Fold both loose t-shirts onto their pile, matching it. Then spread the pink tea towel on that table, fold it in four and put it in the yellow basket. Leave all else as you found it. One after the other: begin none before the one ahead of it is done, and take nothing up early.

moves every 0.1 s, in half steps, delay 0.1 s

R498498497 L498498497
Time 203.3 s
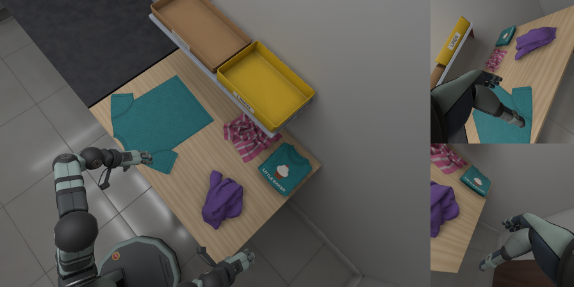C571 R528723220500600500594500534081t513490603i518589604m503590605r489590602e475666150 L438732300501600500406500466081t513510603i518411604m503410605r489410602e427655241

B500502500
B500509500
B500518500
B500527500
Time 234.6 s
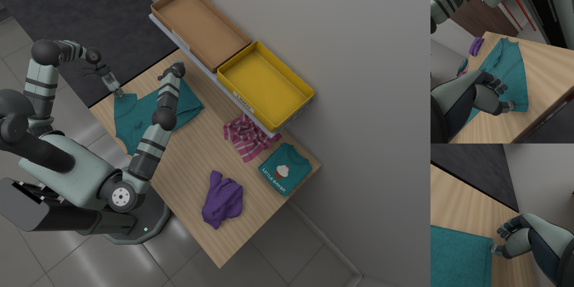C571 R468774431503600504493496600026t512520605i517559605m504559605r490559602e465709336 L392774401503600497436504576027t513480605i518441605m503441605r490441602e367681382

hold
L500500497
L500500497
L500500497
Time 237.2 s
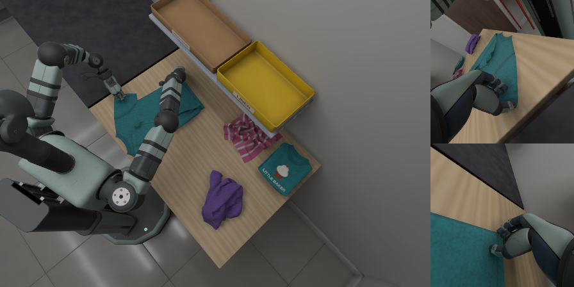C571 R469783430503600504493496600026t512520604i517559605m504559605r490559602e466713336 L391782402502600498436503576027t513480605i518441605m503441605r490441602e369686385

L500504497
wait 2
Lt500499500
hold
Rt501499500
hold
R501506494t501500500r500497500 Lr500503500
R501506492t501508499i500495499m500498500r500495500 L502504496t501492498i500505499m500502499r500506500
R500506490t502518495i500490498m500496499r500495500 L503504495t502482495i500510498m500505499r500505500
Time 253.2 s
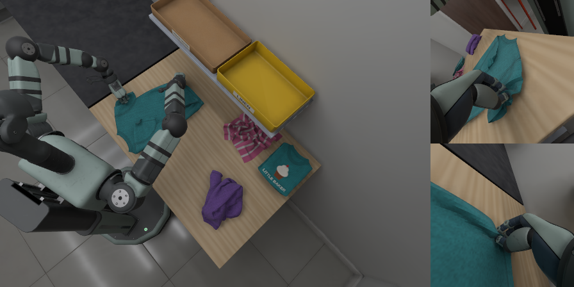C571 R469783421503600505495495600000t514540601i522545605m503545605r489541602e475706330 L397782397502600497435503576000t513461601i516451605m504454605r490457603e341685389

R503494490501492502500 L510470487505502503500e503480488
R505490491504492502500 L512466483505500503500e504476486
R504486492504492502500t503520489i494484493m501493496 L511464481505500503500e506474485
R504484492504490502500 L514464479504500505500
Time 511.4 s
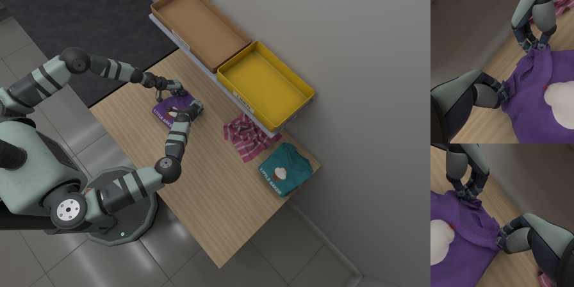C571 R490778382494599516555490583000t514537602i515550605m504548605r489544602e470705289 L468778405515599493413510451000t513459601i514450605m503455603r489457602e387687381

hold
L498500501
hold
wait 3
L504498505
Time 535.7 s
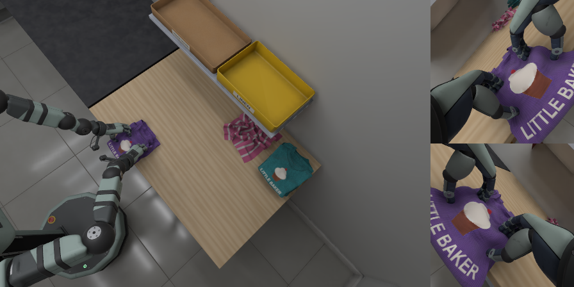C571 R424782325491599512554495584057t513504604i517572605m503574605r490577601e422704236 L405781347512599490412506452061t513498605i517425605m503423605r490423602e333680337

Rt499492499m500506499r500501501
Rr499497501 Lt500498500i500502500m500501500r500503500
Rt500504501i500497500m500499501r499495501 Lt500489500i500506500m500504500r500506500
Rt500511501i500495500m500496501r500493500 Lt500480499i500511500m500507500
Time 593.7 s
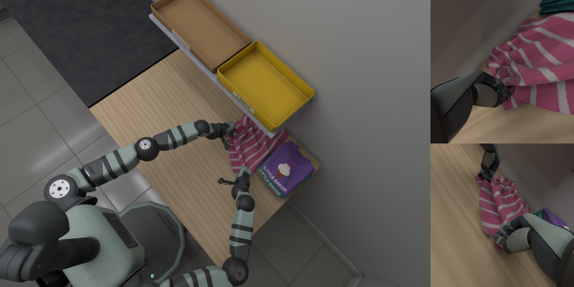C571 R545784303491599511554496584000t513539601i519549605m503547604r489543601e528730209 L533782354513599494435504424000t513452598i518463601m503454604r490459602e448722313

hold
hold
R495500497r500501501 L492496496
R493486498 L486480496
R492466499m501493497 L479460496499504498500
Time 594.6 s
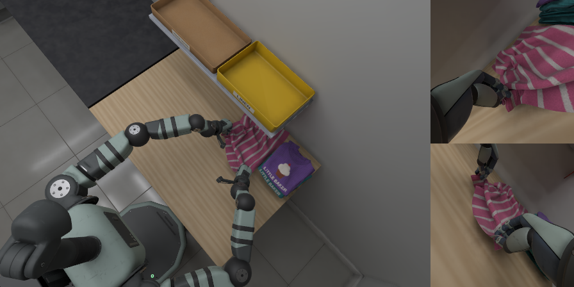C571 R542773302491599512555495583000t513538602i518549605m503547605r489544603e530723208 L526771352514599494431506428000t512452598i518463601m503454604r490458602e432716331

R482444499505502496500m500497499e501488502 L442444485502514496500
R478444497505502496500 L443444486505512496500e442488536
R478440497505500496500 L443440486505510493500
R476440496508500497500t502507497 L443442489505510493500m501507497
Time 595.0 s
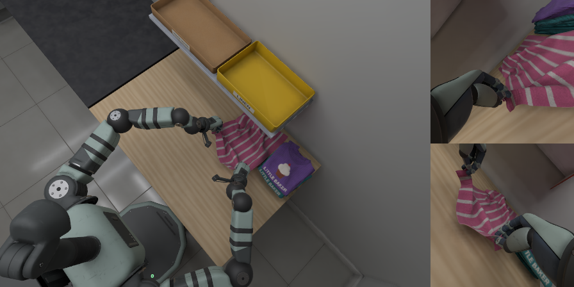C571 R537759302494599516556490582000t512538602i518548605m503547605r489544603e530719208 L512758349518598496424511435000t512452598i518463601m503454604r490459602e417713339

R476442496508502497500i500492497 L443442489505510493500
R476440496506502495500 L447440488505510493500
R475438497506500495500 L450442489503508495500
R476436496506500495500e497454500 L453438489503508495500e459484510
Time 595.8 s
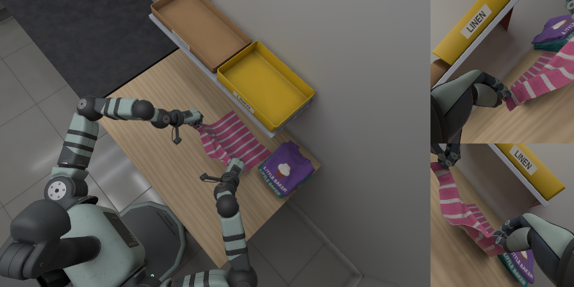C571 R529734301501597525556478580000t513538602i518548605m503547605r489544603e529699206 L493733345526596500419522446000t512452598i518463601m503454604r490459602e396702344

R481432489508500494500e488440484 L469432486505504491500e463462496
R481430489509502493500e485442484 L470428488505504491500e467466493
R480428488509502493500e482446484 L471428490505504491500e467464491
R481432489508500494500e482452487 L476432489504504492500
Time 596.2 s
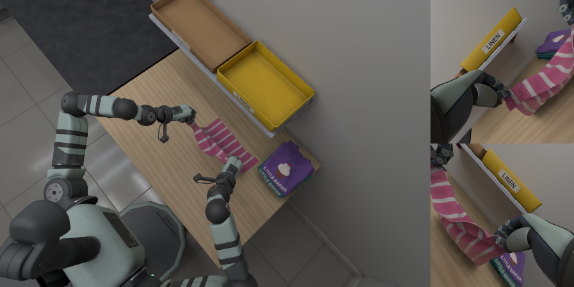C571 R525719299506595532555470578000t513538602i518548605m503547605r489544603e526687202 L486718342533594503419530450000t512452598i518463601m503454604r490459602e387693343

R484440490506500495500 L481438489505504493500
R488452492506500498500 L488450492503504495500
R492466493504500499500e489480493 L492466493502502496500
R496480495503500498500 L495482497e492490496
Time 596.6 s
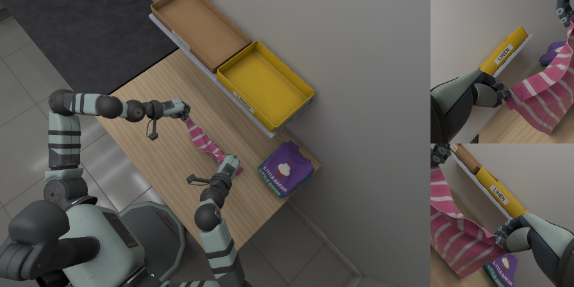C571 R522706298509593537555465576000t513538602i518548605m503547605r489544603e523680200 L483706341538592505419536453000t512452598i518463601m503454604r490459602e384689342

L498494497502500499500
hold
hold
hold
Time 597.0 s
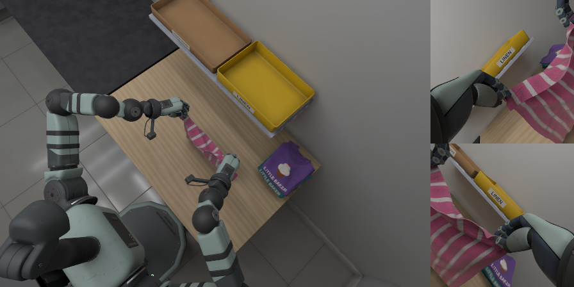C571 R522705298510592537554464576000t513538602i518548605m503547605r489543603e523679199 L483705341539592506420537453000t512452598i518463601m503454604r490459602e383688341

L499498498
L499498498
R499500496 L500498497
hold
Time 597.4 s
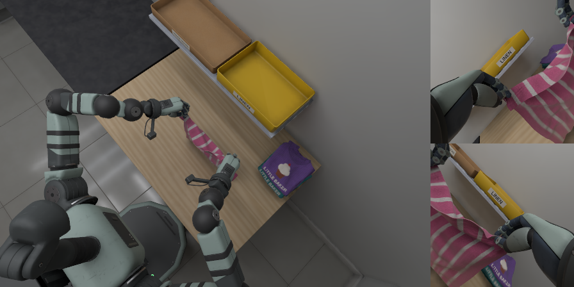C571 R522705298510592537554464576000t513538602i518548605m503547605r489543603e523679199 L483705341539592505420537453000t512452598i518463601m503454604r490459602e384688341

hold
hold
hold
hold
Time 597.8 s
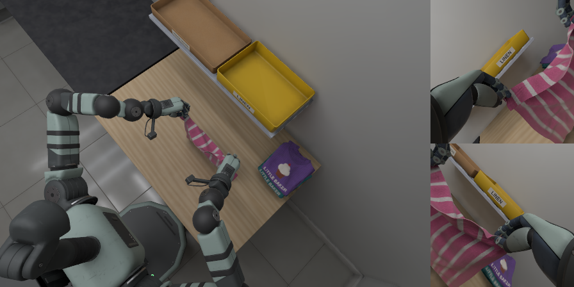C571 R522706298510592537554464576000t513538602i518548605m503547605r489543603e523679199 L483705341539592505420537453000t512452598i518463601m503454604r490459602e384688341

hold
R500494497 L499494498
R500484497e500486503 L499484498e503486500
R498470497e500470503 L500470497e503472500
R498458497e500460503 L499458496e503462500
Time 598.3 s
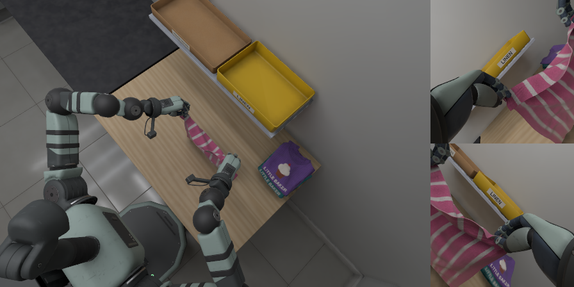C571 R522701298510592537554464576000t513538602i518548605m503547605r489543603e522676199 L483700341539592505420537453000t512452598i518463601m503454604r490459602e384685341

R498448497e498456504 L498450497e504456499
R498450497e498456504 L498450497e503456500
R499454498e500456503 L499452498e503456500
R499456498e500458503 L499454498e503456500
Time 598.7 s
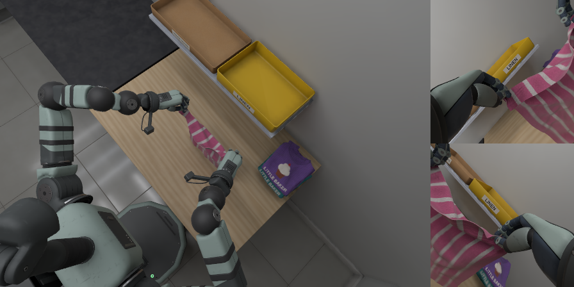C571 R522690298510592537554464576000t513538602i518548605m503547605r489543603e522666199 L483690341539592506420537453000t512452598i518463601m503454604r490459602e384675341

R500456497e500460503 L500456497e503458500
R499458496e500460503 L499458496e503460500
R499460496e500462503 L498460497e501460502
R498460497e501462504 L498458497e501460502
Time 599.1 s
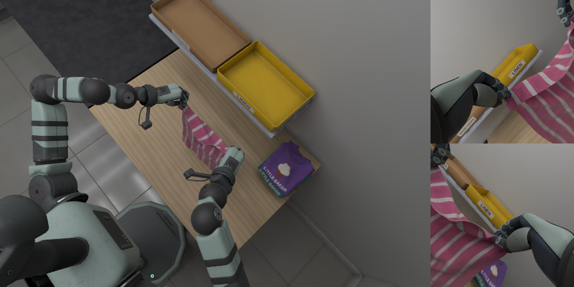C571 R522681297510592537554464576000t513538602i518548605m503547605r489543603e522657199 L483681341539592506420537453000t512452598i518463601m503454604r490459602e384666341

R499458498e501460504 L499456498e503460500
R499460498e501460504 L499460498e503462500
R499462498e502462503 L499462498e501462502
R498470497e504466502 L498470497e500466503
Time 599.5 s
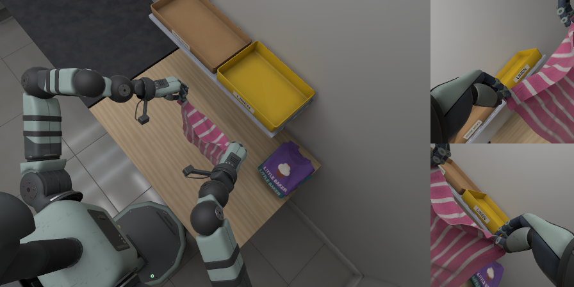C571 R522673298510592537554464576000t513538602i518548605m503547605r489543603e522648199 L483672341539592506420537453000t512452598i518463601m503454604r490459602e384657341

R499482496e502480503 L499482496e501480502
hold
R499498498
L499498498
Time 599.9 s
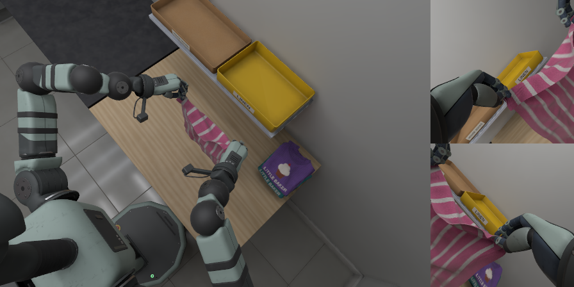C571 R522672297510592537554464576000t513538602i518548605m503547605r489543603e523646199 L483671341539592505420537453000t512452598i518463601m503454604r490459602e384655341

hold
hold
hold
hold
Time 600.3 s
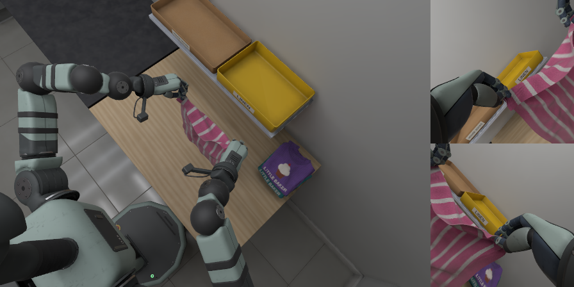C571 R522672298510592537554464576000t513538602i518548605m503547605r489543603e523646199 L483671341539592505420537453000t512452598i518463601m503454604r490459602e384655341

hold
hold
R505500503 L504500505
R513502510502500499500 L510502513502502499500
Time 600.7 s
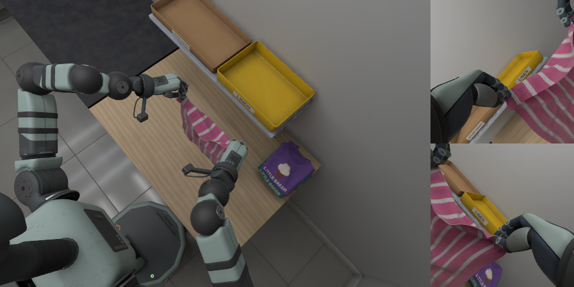C571 R522672298510592537554464576000t513538602i518548605m503547605r489543603e523646199 L483671341539592505420537453000t512452598i518463601m503454604r490459602e384655341

R521504517503500498500 L517506522503502498500
R529506523505498496500 L524508530503502495500
R535510528505498496500 L527508534503502495500
R539510530508498497500 L530510538503502495500
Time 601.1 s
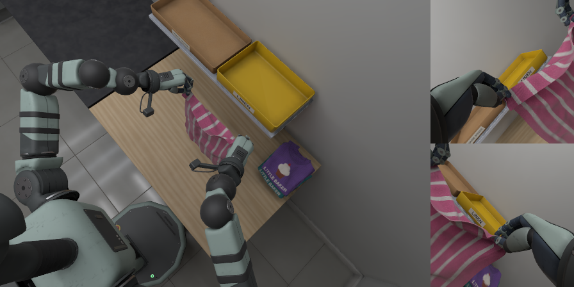C571 R529674303511591540553460575000t513538602i518548605m503547605r489543603e524648201 L488673348541591507420540455000t512452598i518463601m503454604r490459602e385657342

R538510531508498497500 L533510538505504493500
R538510531506498495500 L534510537505504493500
R536510533505496496500 L533510535503502495500
R538510531506496498500e508526519 L533512535502502493500
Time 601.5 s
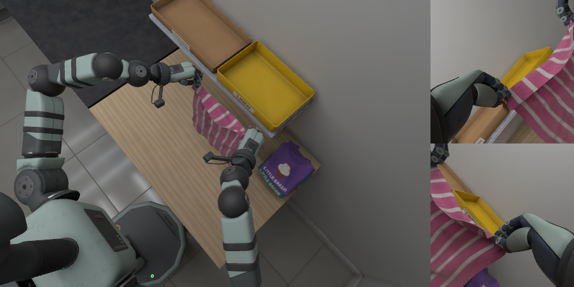C571 R537676311513589544550456575000t513538602i518548605m503547605r489543603e525652204 L496676357545589509421544458000t512452598i518463601m503454604r490459602e389660343

R538512529506498498500e507528522 L533512535502502493500
R536514530505498496500 L533512535503504495500
R534512529505498496500 L532512531502504496500
R530510525505498496500 L527510527502502496500e530518502
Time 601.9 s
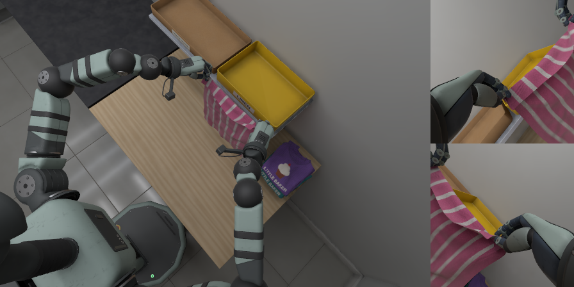C571 R547679319514587547547452574000t513538602i518548605m503547605r489543603e526657208 L504679366549587509421548461000t512452598i518463601m503453604r490459602e393663344

R524508517506498498500 L521508519502502496500
R514504512 L514504514502500496500
R505502503 L507500505
hold
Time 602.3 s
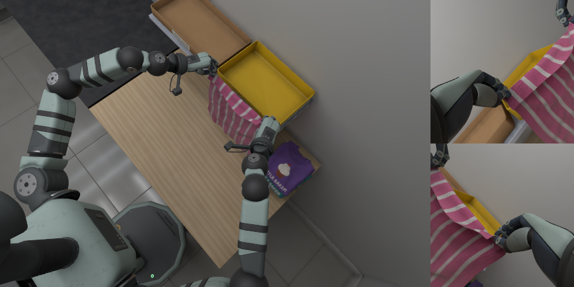C571 R550681322514586549546450573000t513538602i518548605m503547605r489543603e526658210 L507680369551586510422550462000t512452598i518463601m503453604r490459602e396665344

hold
hold
hold
hold
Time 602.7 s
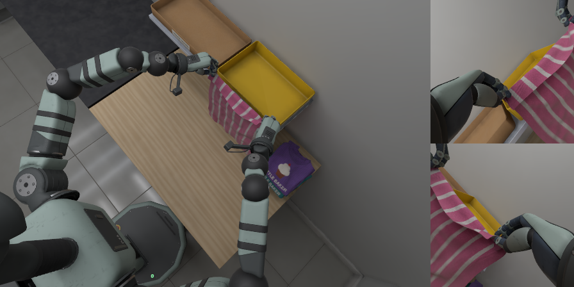C571 R550680322514586549546450573000t513538602i518548605m503547605r489543603e526659210 L507680369551586510422550462000t512452598i518463601m503453604r490459602e396665344

R499498498
hold
hold
hold
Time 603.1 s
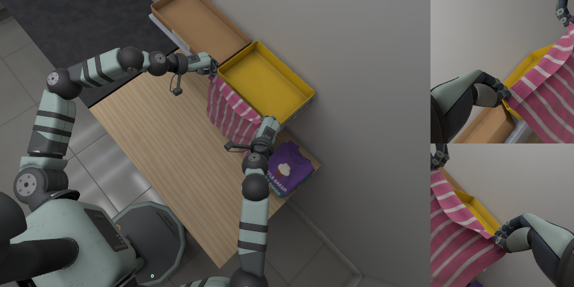C571 R550680322514586549546450573000t513538602i518548605m503547605r489543603e526658211 L507680369551586510422550462000t512452598i518463601m503453604r490459602e396665344

hold
hold
hold
hold
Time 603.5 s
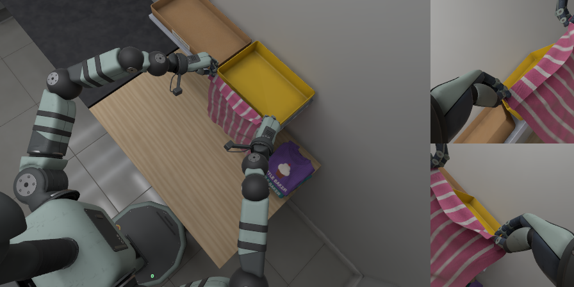C571 R550680322514586549546450573000t513538602i518548605m503547605r489543603e526658211 L507680369551586510422550462000t512452598i518463601m503453604r490459602e396665344

hold
hold
hold
hold
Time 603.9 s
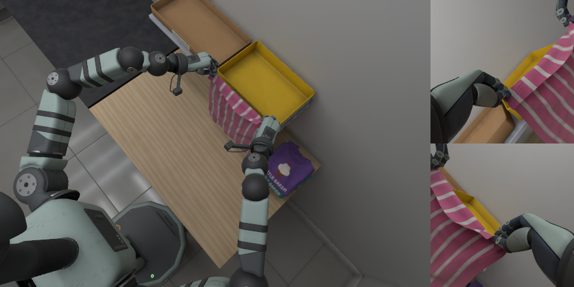C571 R550680322514586549546450573000t513538602i518548605m503547605r489543603e526658211 L507680369551586510422550462000t512452598i518463601m503453604r490459602e396665344

hold
hold
hold
hold
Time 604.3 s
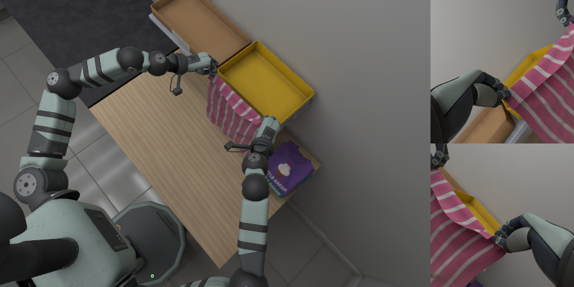C571 R550680322514586549546450573000t513538602i518548605m503547605r489543603e526658211 L507680369551586510422550462000t512452598i518463601m503453604r490459602e396665344

hold
hold
hold
hold
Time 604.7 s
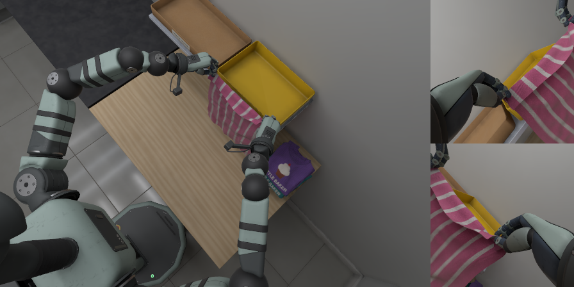C571 R550680322514586549546450573000t513538602i518548605m503547605r489543603e526658211 L507680369551586510422550462000t512452598i518463601m503453604r490459602e396665344

hold
hold
R504506502 L504506502
R511516507 L508516507
R513528507499498498500 L512530508498500501500
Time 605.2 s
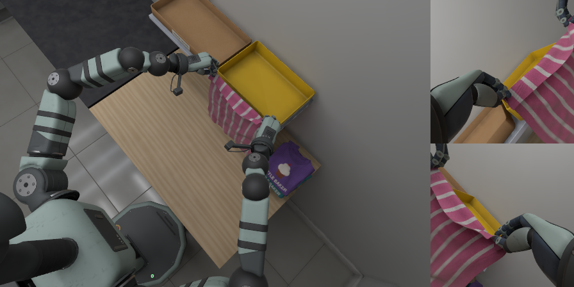C571 R551682323514586549546450573000t513538602i518548605m503547605r489543603e526659211 L508682370551586510422550462000t512452598i518463601m503453604r490459602e397666344

R512536508 L512538508
R507548505497500502500 L505546503498500504500
R500552497494500505500 L499552498498500507500
R488550489494500505500e505526503 L488550489496500508500
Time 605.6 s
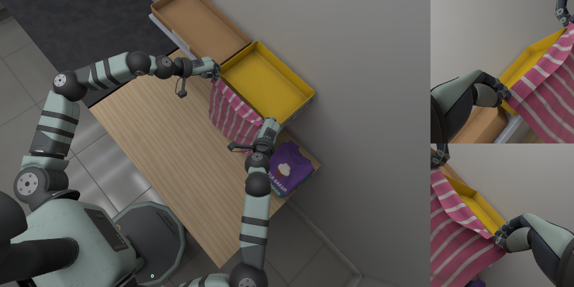C571 R553692324513587547546453575000t513538602i518548605m503547605r489543603e527663213 L510692372548587508421547461000t512452598i518463601m503453604r490459602e399669344

R479546481492500503500 L479546481496500508500
R473544473491500505500 L472542474496500508500
R468540469492500506500 L468540469496500508500
R465540469494500505500 L467540468496502508500
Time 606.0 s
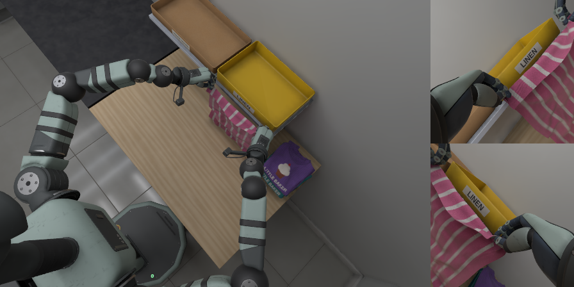C571 R547702320510590542548459578000t513538602i518548605m503547605r489543603e528666210 L505702367542590505418541460000t512452598i518463601m503454604r490459602e394672345

R468542469492500503500 L466540471496502508500
R469540471492500503500 L468538472496500508500e482520504
R468538469494500505500 L469538471498500507500
R468538469494500505500e504516486 L468538469498500507500
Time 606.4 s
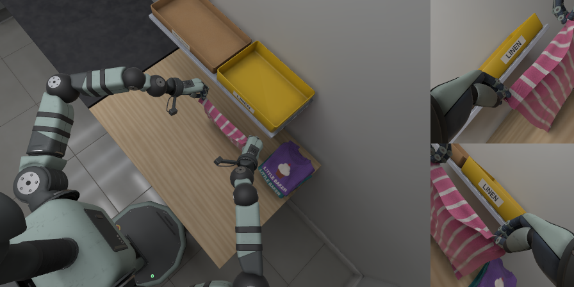C571 R541711313507593537549465579000t513538602i518548605m503547605r489543603e530668206 L498711361537593503416535459000t512452598i518463601m503454604r490459602e389675346

R467538468494500505500e504520486 L467536468498500507500
R467536468494500505500 L467534468496500508500
R467534468492500503500 L465536469495500507500
R467536468492500503500 L465538469497500505500
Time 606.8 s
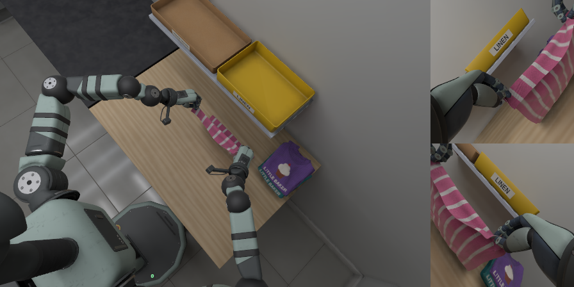C571 R533721306504595532551471581000t513538602i518548605m503547605r489543603e531671203 L490721353532595500414529458000t512452598i518463601m503454604r490459602e384678346

R466536471494500505500 L466536471498500507500
R466538471494498505500 L468536469498500507500
R468538469494500502500 L468536469496500508500
R467538468494500502500 L468536469496500508500
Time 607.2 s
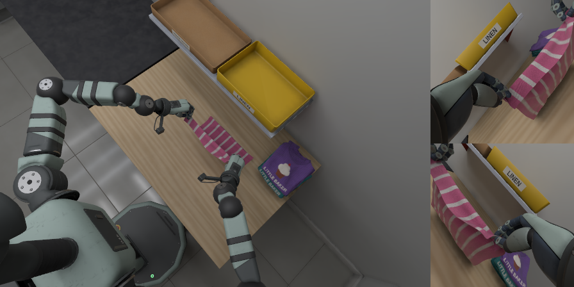C571 R526728301501596528551475582000t513538602i518548605m503547605r489543603e531674201 L483728348527596498413524457000t512452598i518463601m503454604r490459602e380679346

R467538468494500505500e502520493 L465536469498500507500
R468536469494500505500 L465538469497500505500
R468536469494500505500 L468536469497500505500
R467538468492500503500 L468536469498502507500
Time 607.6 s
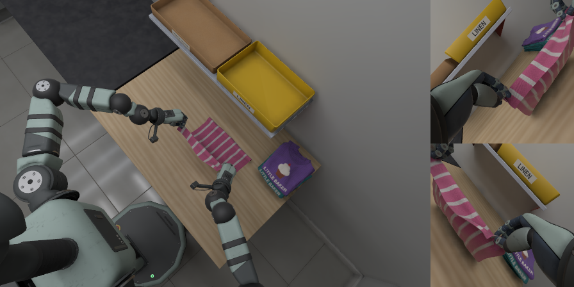C571 R519737294498597523552481583000t513538602i518548605m503547605r489543603e531677199 L476736341523597495412519457000t512452598i518463601m503454604r490459602e376682345

R467536468494500502500 L465536469498502507500
R467534468495500504500 L465536469498500507500
R465536469494500505500 L467536468498500507500
R465536469494500505500 L467534468497500505500
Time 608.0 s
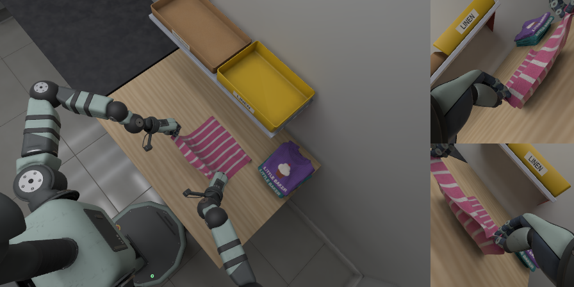C571 R511746286495598518552487584000t513538602i518548605m503547605r489543603e532680199 L468745334518598493411513457000t512452598i518463601m503454604r490459602e373684345

R465534469494500502500e500522500 L465534469497500505500
R467534468494500502500e502526499 L465534469498500507500e488520497
R465534466495500504500e500518500 L465534469498500507500
R465534466495500504500e500520500 L464534467497500505500
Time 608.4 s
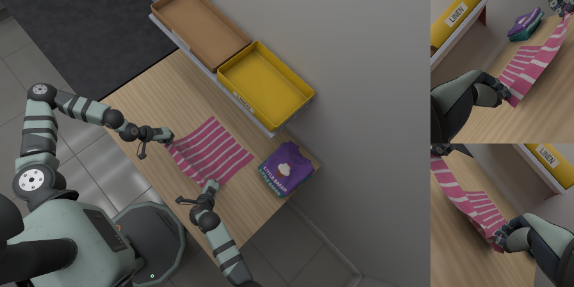C571 R504754280493599514553492585000t513538602i519548605m503547605r489543603e532684199 L461753327513599491410508456000t512452598i518463601m503454604r490459602e369687344

R465532469495500504500 L465532466497500505500
R463536466492500503500 L464534467498500507500
R465534466494500502500 L465534469498500507500
R467532468495500504500 L465534469497500505500
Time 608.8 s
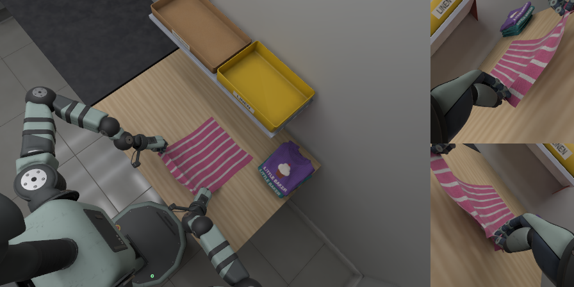C571 R497761274491599510553496585000t513538602i519548605m503547605r489543603e531688200 L454760321509599489410503456000t512452598i518463601m503454604r490459602e366690343

R467532468 L465532466498500504500
R468530469497500502500 L468530469500500503500
R472528471 L470528472500500503500
R477522477498500501500 L477522480
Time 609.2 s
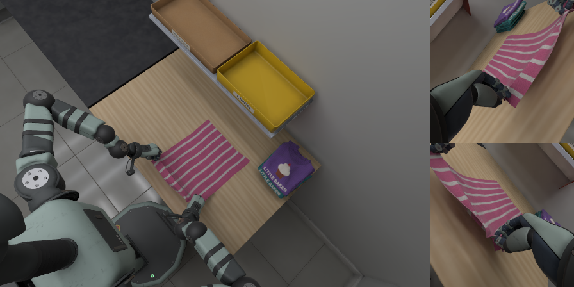C571 R490768267489599508553499585000t513538602i519548605m503547605r489543603e531693199 L446768314506599488410500456000t512452598i518463601m503454604r490459602e363693341

R485514484498500501500 L483514485498500501500
R491506492 L491506492
hold
L499500498
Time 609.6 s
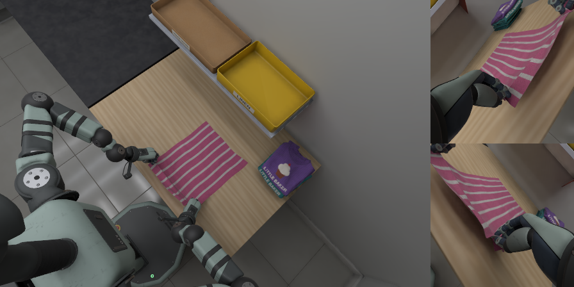C571 R488770266488599507553500585000t513538602i519548605m503547605r489543603e530695199 L445769313506599487410500456000t512452598i518463601m503454604r490459602e361693341

hold
hold
hold
hold
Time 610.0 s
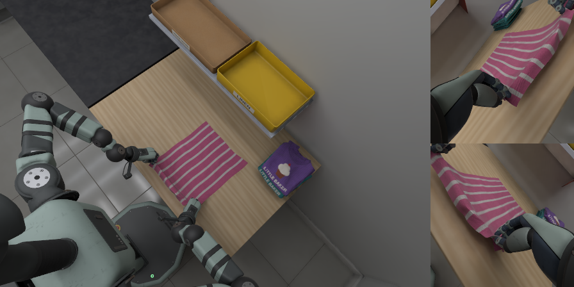C571 R488770266488599507553500585000t513538602i519548605m503547605r489543603e530695199 L445769313506599487410500456000t512452598i518463601m503454604r490459602e361693341

R500500497
hold
L499500498
R499506498 L499506498
